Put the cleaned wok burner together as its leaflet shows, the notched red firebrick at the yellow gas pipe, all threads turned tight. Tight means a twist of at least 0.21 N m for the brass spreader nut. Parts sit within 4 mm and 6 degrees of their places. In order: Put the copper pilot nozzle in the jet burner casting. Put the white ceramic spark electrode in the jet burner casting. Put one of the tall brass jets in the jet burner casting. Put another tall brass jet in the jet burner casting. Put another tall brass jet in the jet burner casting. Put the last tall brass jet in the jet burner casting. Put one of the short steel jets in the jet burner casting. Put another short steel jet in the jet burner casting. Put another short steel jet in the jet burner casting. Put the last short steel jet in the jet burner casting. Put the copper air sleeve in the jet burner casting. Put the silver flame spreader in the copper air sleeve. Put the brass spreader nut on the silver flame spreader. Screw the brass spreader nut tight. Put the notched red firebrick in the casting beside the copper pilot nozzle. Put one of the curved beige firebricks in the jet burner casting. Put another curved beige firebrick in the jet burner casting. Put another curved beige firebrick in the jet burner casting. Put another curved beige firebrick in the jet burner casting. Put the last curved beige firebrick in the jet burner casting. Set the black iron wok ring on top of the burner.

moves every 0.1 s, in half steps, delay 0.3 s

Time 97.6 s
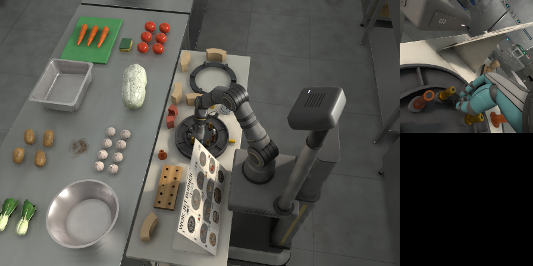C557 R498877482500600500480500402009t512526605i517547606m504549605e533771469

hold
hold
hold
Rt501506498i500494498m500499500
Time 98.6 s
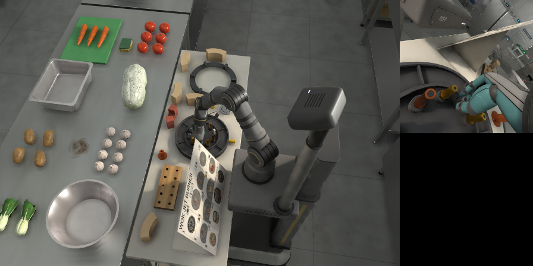C557 R498878482500600500479500402012t512525605i518548606m503550606e533772469

R496462499t501491500i500512499m500510500
R475438494498502499500t501488500i500515500m500513500
R445426488498506499500t501492500i500511500
R402440479500512500500
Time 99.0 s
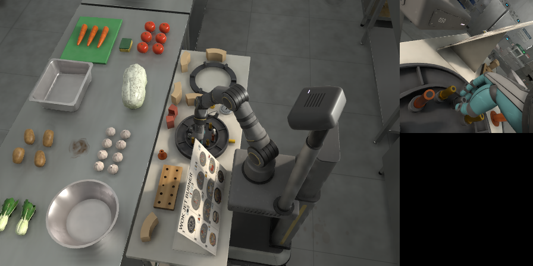C557 R498875482500600500479500402023t512520605i517555606m503556605e534770468

R366466471500518500500
R342490464500522500500
R329504462500522500500
R331514461499522502500
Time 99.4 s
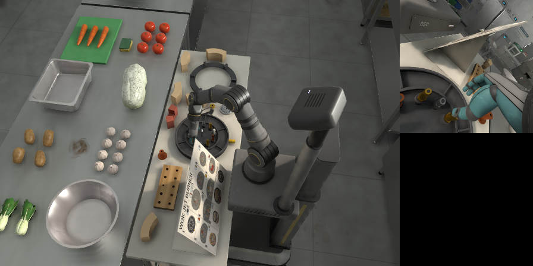C557 R489866480500600500475500403041t513513605i517566606m503566605e534768465

R342522464499522502500
R380536472499518502500
R422546482500512503500
R460544491
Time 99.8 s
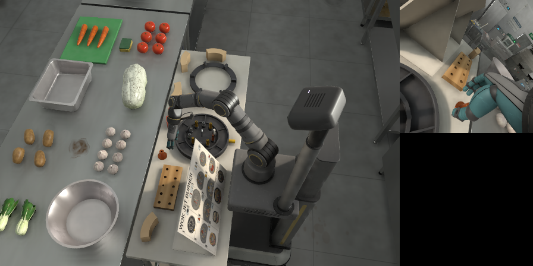C557 R460867474501600500463500407041t513513605i517566606m503566605e522778464

R481532496
hold
hold
hold
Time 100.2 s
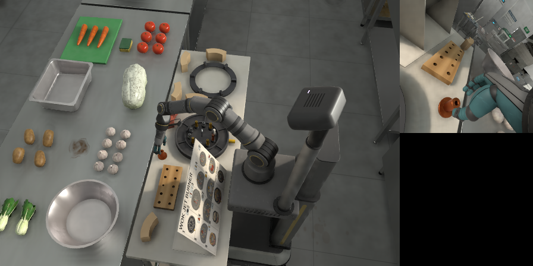C557 R450873471500600500459500409041t513513605i517566606m503566605e516785464

hold
R502500501
hold
R502514501t500507500i500495500m500495500e492508497
R503540500
R503554500t500507500i500494500m500495500
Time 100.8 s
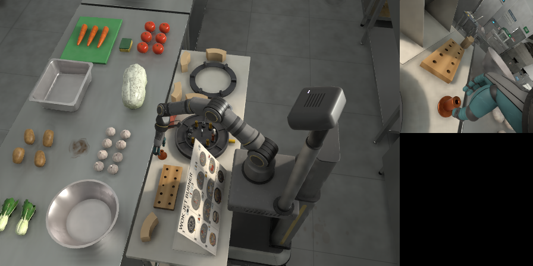C557 R449874471500600500458500409041t513513605i517566606m503566605e516786465

R503554500t500505500i501494500m500495500
R500538500t500505500i501494500m500495500
Rt500505500i500494500m500494500
Rt500505500i500494500m500494500
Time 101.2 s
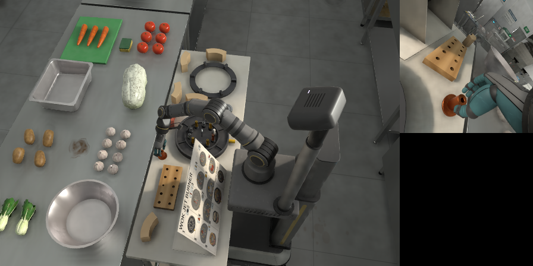C557 R450880471500600500458500409029t513519605i517561606m503561605e514789465

Rt499500500i500494500m500494500
Ri500499500m500494500
Rt500509498i499494498m500498499
Rt502518495i499491497m500497498
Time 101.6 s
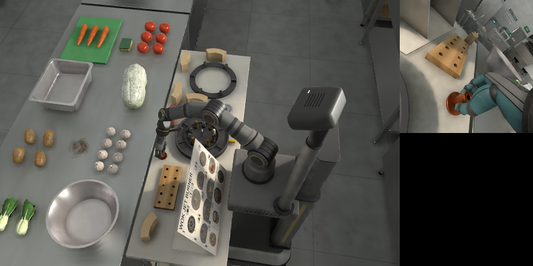C557 R450884471500600500458500409018t513523605i518554606m503554606e513791466

Ri499491497
R500498500m500496498
R500494500t501517495i500489497m501494498
R500484500
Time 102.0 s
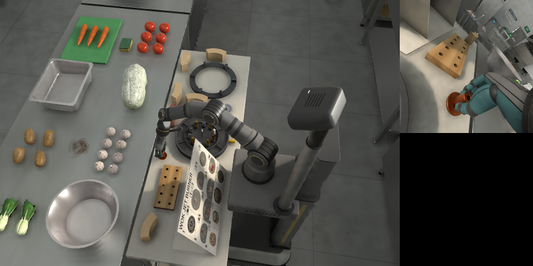C557 R450884471500600500458500409016t513524605i518552606m503553606e513791466

R502472501i500489496
R511450508t501518494i499488496m500493497
R530424516t502520493i498488495
R560410533t502521492i498487495m500492496
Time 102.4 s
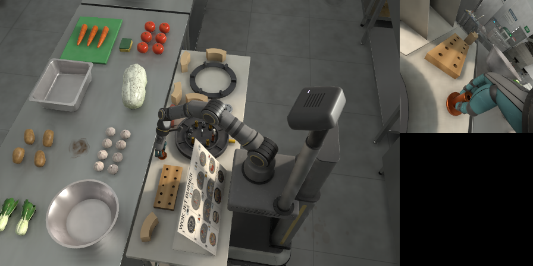C557 R450883471500600500458500409016t513525605i519552606m504554606e514791465

R595416550t503522492
R620430563
R637440570
R642444573t502521492
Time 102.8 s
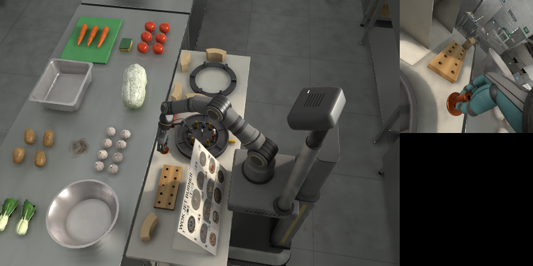C557 R457870475499600500458500409015t513525605i518552606m503553605e520780465

R643446575500498497500
R642450573
R638458571
R618478559
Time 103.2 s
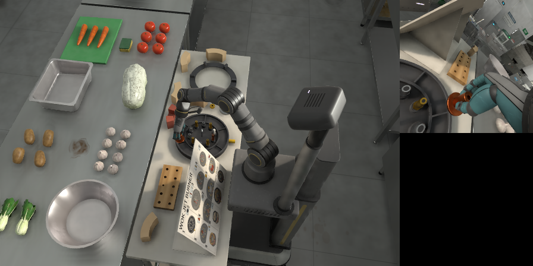C557 R476862485499600500458500409015t513525605i517552606m503553605e530772466

R583506542e517498510
R547524524
R522528511
R508518503
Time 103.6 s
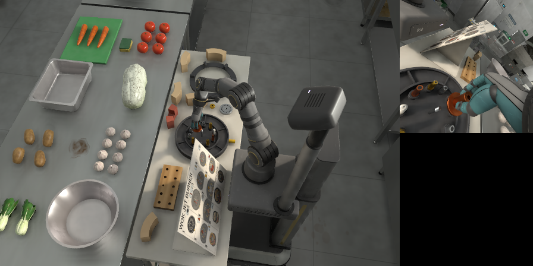C557 R498857496500600500459500409015t513525605i517552606m503553605e540766467

R503508502
hold
hold
hold
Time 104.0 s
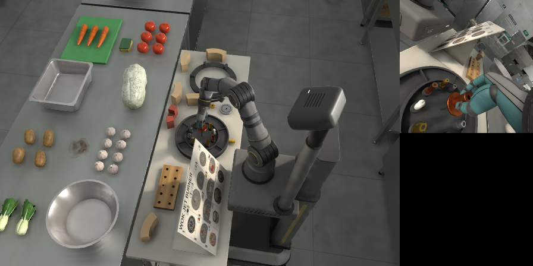C557 R501860498500600500459500409015t513525605i517552606m503553605e540768468

hold
R498502499
R500508497
R500516497
R501522498
R500530500
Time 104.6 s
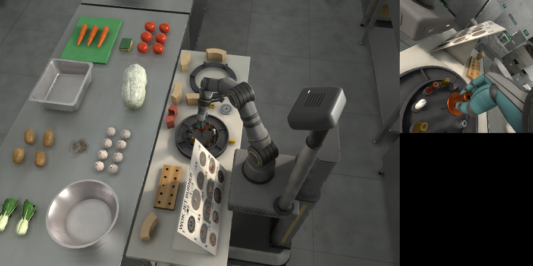C557 R501861498500600500459500409015t513525605i517552606m503553605e539768468

R500538500
R498546499
R498550499
R498552499
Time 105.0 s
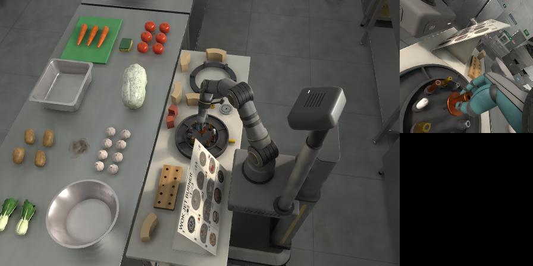C557 R501866498500600500459500409015t513525605i517552606m503553605e538770470

R500550500
R500546500
R500536500
R498522499t501521492
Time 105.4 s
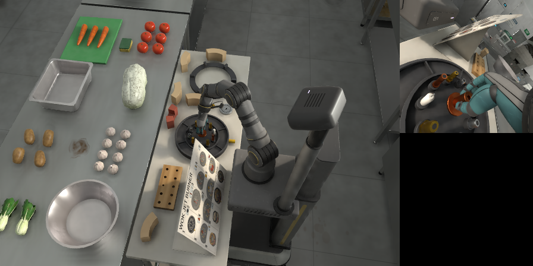C557 R501874498500600500459500409015t513525605i517552606m503553605e536774473

hold
R500502500
hold
hold
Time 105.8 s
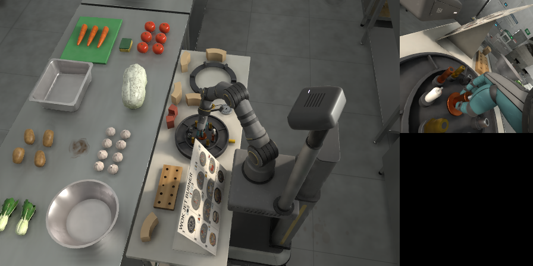C557 R501879498500600500459500409015t513525605i517552605m503553605e535776475

R499502502t500511497i500493498m500496499
Rt500499500i500499500m500499500
R499502502500498500500i500501500m500501500
Rt500499500i500502500m500502500
R500498500t500499500i500502500m500502500
R500492500t500498500i500502500m500503500
R498480499t500492500i499509500m500508500
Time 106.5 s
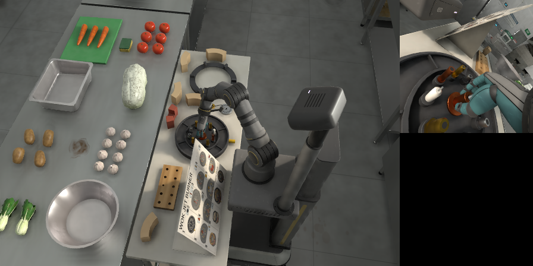C557 R501879498500600500459500409018t513523605i518553606m503554605e535776475

R498468499500502500500t500488500i500514500m500513500
R500442500t500484500i500517500m500516500
R500422500t500483500i500517500m501517500
R500418500t500482499i500517499m501517499
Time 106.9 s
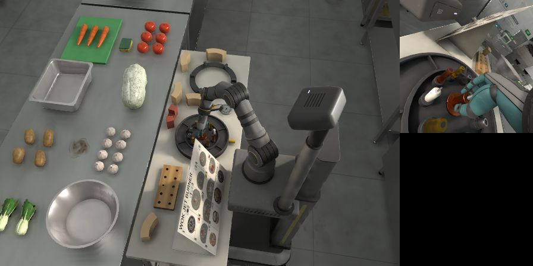C557 R501877498500600500460500409029t513519605i517559606m503560605e535776475

R500430500i500511499
R500456500t500493500m500506500
hold
hold
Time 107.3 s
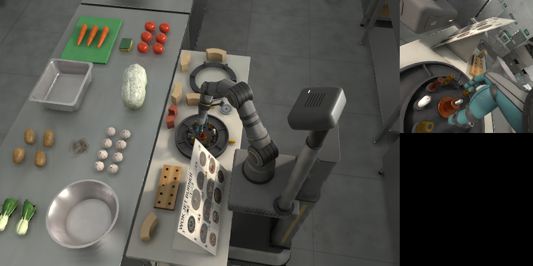C557 R501865498500600500459500409074t513497604i518583606m504583605e539769470

hold
hold
hold
B499495500
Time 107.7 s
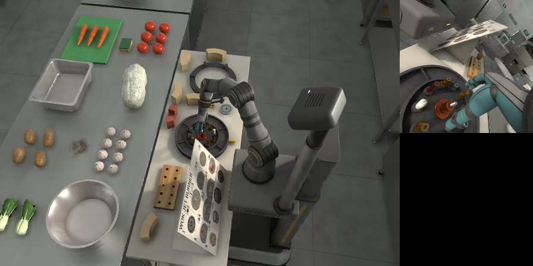C557 R501862498500600500459500409078t513494605i518584605m504585606e540768469

B498487500
B497478500
R499500504 B495470500
B494461500
B493453500
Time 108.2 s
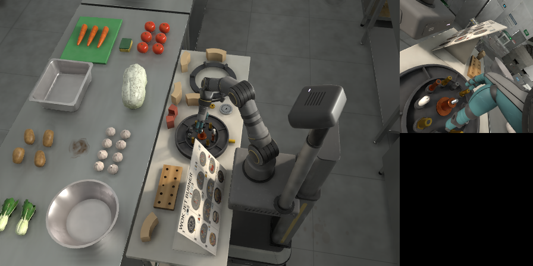C557 R502862501500600500459500409078t513494605i518584605m504585606e540768471

B492447500
B491441500
B490436500
B489432500
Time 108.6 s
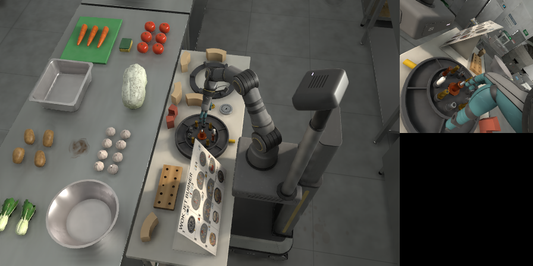C557 R508862520500600500459500409078t513494605i518584605m504585606e547768492

B489430500
B489429501
B489430501
B489431500
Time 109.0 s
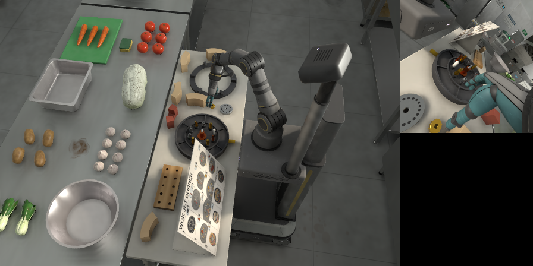C557 R517862548500600500459500409078t513494605i518584605m504585606e556768519

B490433500
B491437500
B491442500
B492448500
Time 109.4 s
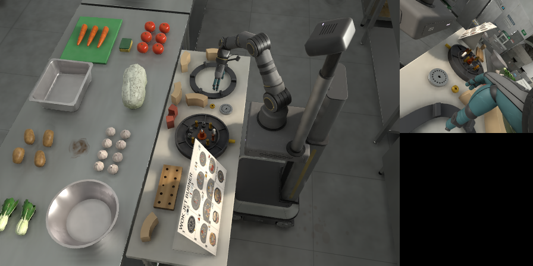C557 R526862576500600500459500409078t513494605i518584605m504585606e565768547

B493455500
B494463500
B495471500
B497480500
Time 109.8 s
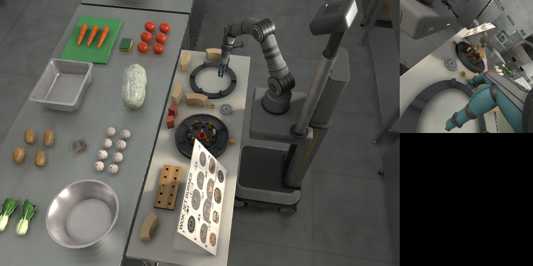C557 R532862596500600500459500409078t513494605i518584605m504585606e570768564

B499489500
hold
hold
hold
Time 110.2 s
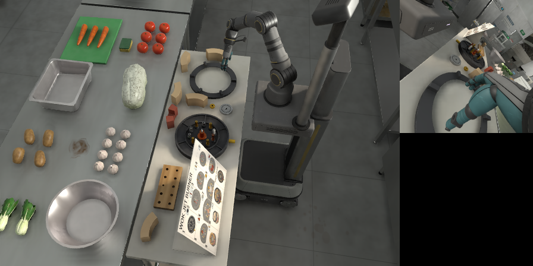C557 R536862606500600500459500409078t513494605i518584605m504585606e575768577

hold
hold
R499498480500492500500
R498498457500484500500
R496496416500470500500
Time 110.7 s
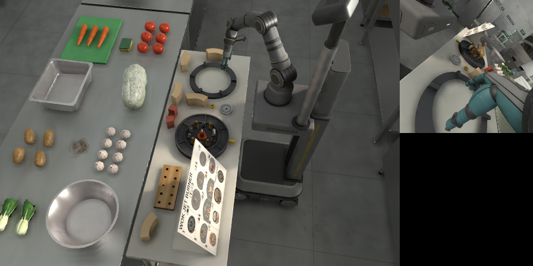C557 R536862606500600500459500409078t513494605i518584605m504585606e575768578

R496494382500458500500
R495492352500446500500
R495492334500440500500
R495492327498436499500
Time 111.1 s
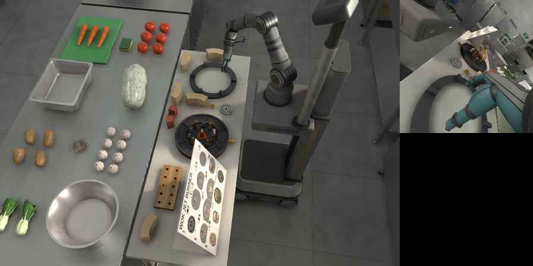C557 R536862601500600500466500406078t513494605i518584605m504585606e575767575

R496492326498436499500
R497494331498438499500
R498496344498442499500
R498508378498456499500
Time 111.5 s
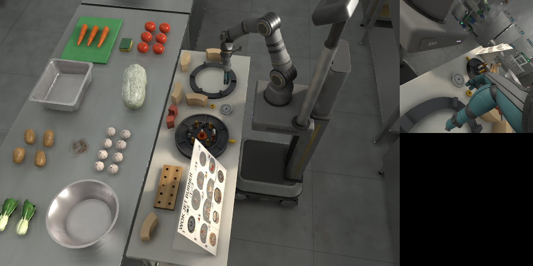C557 R534861573500600500500500400078t513494605i518584605m504585606e576760562

R499520418498470499500
R500524456
R499522480499492502500
hold
